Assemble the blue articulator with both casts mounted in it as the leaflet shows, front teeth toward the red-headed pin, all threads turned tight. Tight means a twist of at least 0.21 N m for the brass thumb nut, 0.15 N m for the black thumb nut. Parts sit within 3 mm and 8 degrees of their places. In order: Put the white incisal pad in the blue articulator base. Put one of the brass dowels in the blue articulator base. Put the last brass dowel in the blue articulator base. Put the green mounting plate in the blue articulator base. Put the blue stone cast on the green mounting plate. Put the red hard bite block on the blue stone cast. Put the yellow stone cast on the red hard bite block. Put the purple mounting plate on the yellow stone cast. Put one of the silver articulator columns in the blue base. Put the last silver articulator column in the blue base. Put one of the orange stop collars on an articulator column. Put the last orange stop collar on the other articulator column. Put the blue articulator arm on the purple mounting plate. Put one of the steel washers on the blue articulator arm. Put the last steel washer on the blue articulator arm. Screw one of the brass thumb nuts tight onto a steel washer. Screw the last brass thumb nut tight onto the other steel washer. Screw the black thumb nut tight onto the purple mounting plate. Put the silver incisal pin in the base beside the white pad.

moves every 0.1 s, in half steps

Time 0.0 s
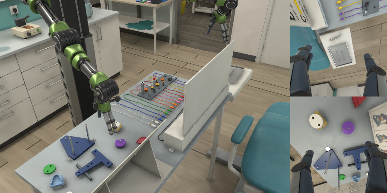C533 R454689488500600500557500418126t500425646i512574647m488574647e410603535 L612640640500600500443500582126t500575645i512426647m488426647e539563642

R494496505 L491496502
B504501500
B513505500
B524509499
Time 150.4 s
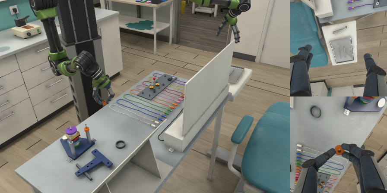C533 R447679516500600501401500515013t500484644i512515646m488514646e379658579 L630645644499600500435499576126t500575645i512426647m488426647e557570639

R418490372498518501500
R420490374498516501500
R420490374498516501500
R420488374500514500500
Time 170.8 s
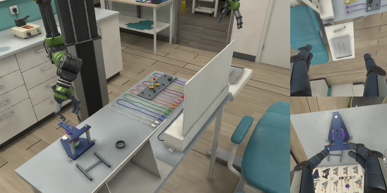C533 R415671481501600500557499582048t500467645i512532647m488532646e382634569 L630622644499600500435499576126t500575645i512426647m488426647e557547639

hold
hold
hold
hold
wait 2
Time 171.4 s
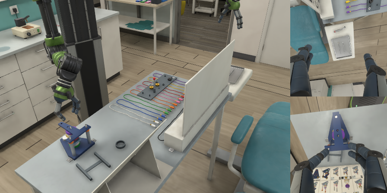C533 R415671481501600500557499582048t500467645i512532647m488532646e382634569 L630623644499600500435499576126t500575645i512426647m488426647e557548639

hold
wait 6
L493504501
L493522501499502498500
L492548499
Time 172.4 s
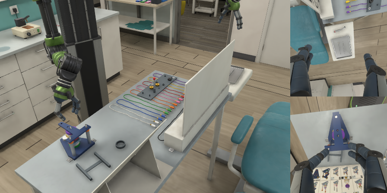C533 R415671481501600500557499582048t500467645i512532647m488532646e382634569 L630624644499600500435500576126t500575645i512426647m488426647e557549639

L489570499500504497500e490584498
L483590499502504496500e483608496
L479598500502504496500e472610498
L470600502502504496500e466616498
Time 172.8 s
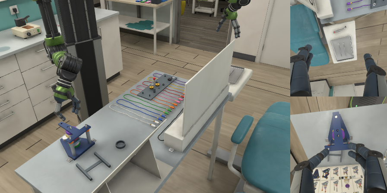C533 R415671481501600500557499582048t500467645i512532647m488532646e382634569 L629639644501600500437500578126t500575645i512426647m488426647e554566639

L466590503500504497500e462604502
L466572500500504497500e463584500
L472550501500504497500e473558499
L482528500
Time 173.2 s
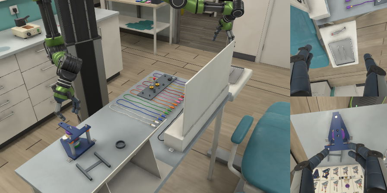C533 R415671481501600500557499582048t500467645i512532647m488532646e382634569 L624654644502600501439501579126t500575645i512426647m488426647e548583639

hold
hold
hold
L496496501
hold
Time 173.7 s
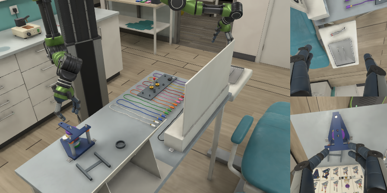C533 R415671481501600500557499582048t500467645i512532647m488532646e382634569 L623656644503600501439501580126t500575645i512426647m488426647e547585639

R497496500500504500500 L490504501t500492500i500508500m500508500
R496492501500514500500 L480520501t500488500i500512500m500512500
R494488500499530498500 L470538502t500488500i500512500m500512500
R492484499499546498500 L463550503t500489500i500511500m500511500
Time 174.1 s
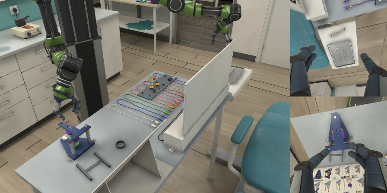C533 R415670481501600499564500577048t500467645i512532647m488532646e383634568 L621659644503600501439501580110t500564646i512437647m488437647e545589640

R487482501495558497500 L460552503501502502500t500489500i500511500m500511500
R481482503487566491500 L457554503t500489500i500511500m500511500
R480486504476566484500 L457552503t500489500i500511500m500511500
R478490506466564479500 L454552505t500489499i500511498m500511498
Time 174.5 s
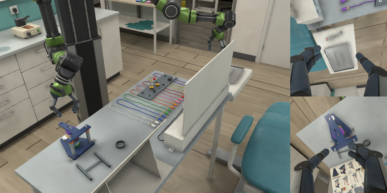C533 R413667481505599490588500547048t500467645i512532647m488532646e383633568 L614669644502600501440500580085t500552646i512449647m488449647e538598640

R477494507461560473500 L453550507501500502500t500489494i500511493m500511493
R478496506461560470500 L451550505t500489489i500512488m500512488
R478498506466560466500 L451548505t500488485i500512486m500512486
R480498504470562462500 L450548504t500489489i500511490m500511490
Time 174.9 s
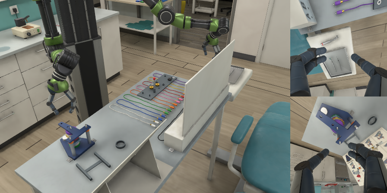C533 R410666482514592463599490512048t500467645i512532647m488532646e378635577 L606679646501600502440499580055t500537636i512465636m488465636e531607641

R479500503475562458500 L449546505501502502500t500489493i500511494m500511494
R479500503479562457500 L447544503t500489497i500510498m500510498
R479500503486562456500 L446544505t500490499i500512499m500512499
R479498503492562454500 L444542506t500497499i500502499m500502499
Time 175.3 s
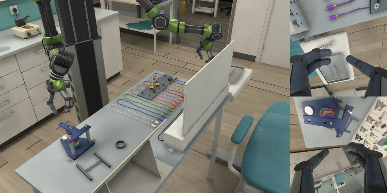C533 R406665482518581444590464477048t500467645i512532647m488532646e374636583 L597688646500600503441498581030t500524629i512477630m488477630e523615641

R477500501499562453500 L444542506t500491496i500507498m500507498
R479500500502562453500 L443538507501502502500t500495500i500503500m500503500
R479500500506562452500 L441538506t500492497i500506498m500506498
R480500501509562452500 L441536506t500501502i500501501m500501501
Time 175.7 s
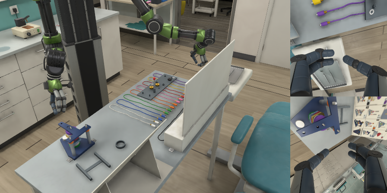C533 R403665482518576437561441446048t500467645i512532647m488532646e373636585 L587695647500600503442497581017t500517628i512483630m488483630e514621642

R480500501511562451500 L440536507500500503500t500496499i500503499m500503499
R480500501512560453500 L438534508t500490495i500508497m500508497
R479500500513560451500 L437532507t500499500i500501500m500501500
R479500500513560451500 L437530507501502502500t500504503i500498502m500498502
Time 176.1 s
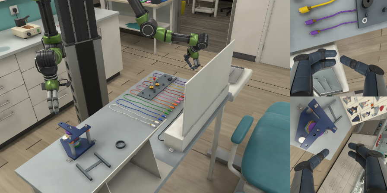C533 R400665482516575436516434427048t500467645i512532647m488532646e373636585 L576702649499600503442497581005t500511625i512488628m488488628e504627644

R480502501513560451500 L437528507i500495503m500495503
R480502501515560453500 L436526508
R480500501519562455500 L436526508
R480500501521562458500 L434524509501500502500
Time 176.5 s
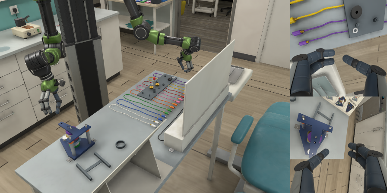C533 R396666482514577437468443424048t500467645i512532647m488532646e373636586 L565707650498600504442496582017t500518630i512483630m488483630e493631645

R480500499523562459500 L434522509
R482500497527562461500 L433520508501502502500
R482498497531562465500 L437518507
R482498500533562468500 L446514507
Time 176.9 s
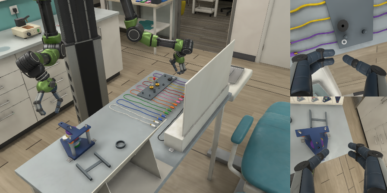C533 R393666482510583446429468438048t500467645i512532647m488532646e373636584 L553711651497600504443495582017t500518630i512483631m488483631e482634646

R482500500537562473500 L460516506
R483500499540562476500 L480524504
R485500497542562482500 L491526502
R485500497545562488500
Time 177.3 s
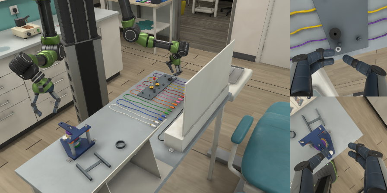C533 R390666481506593465406493466048t500467645i512532647m488532646e373635579 L548715652497600505443495582017t500518630i512483631m488483631e478635647

R485502497546564492500
R482502497543564495500
R482502497539568496500
R480502499530570498500
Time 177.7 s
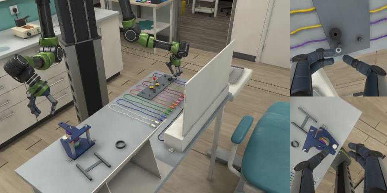C533 R387667481501599490400502506048t500467645i512532647m488532646e372635571 L549716652497600505443495582017t500518630i512483631m488483631e479635647

R480504501523574499500
R480508501513576499500
R481510503504578499500
R481512503500578500500
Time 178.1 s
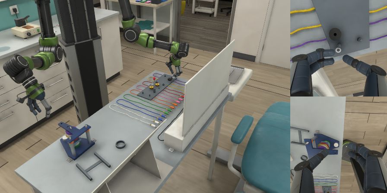C533 R384668481500600501414500551048t500467645i512532647m488532646e372635573 L548716652497600505443495582017t500518630i512483631m488483631e478635647

R481514503498576501500
R486516502498568501500
R489518502498558501500
R493514501498544501500
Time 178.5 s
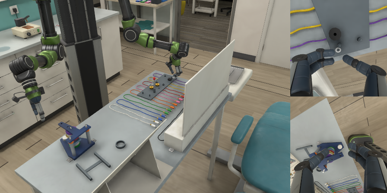C533 R381671481500600501444500583048t500467645i512532647m488532646e373636580 L548716652497600504443495582017t500518630i512483631m488483631e479635647

R496510501498530501500
hold
R498502501
hold
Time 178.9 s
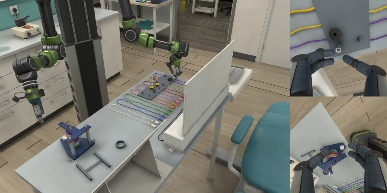C533 R381673481500600500456500590048t500467645i512532647m488532646e373636582 L548716652497600505443495582017t500518630i512483631m488483631e479635647

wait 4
R500500503
R501500504
hold
hold
